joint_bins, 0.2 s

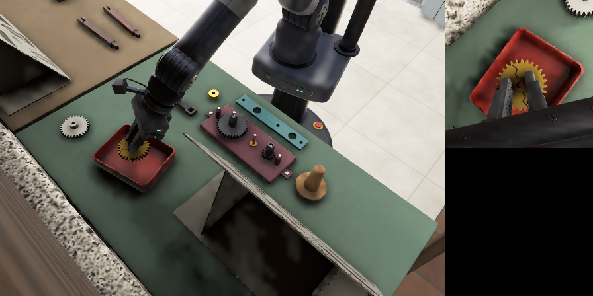R joints 10 48 64 -23 43 -135, 692 -169 79, 40 -34 -85, -65 -76 0, 20. Torso joints 417. Base. Camera 1043 220 761, -53 -24 -81, -48 87 6

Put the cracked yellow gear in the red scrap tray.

128 133 130 125 122 132 0 128 128 128 128
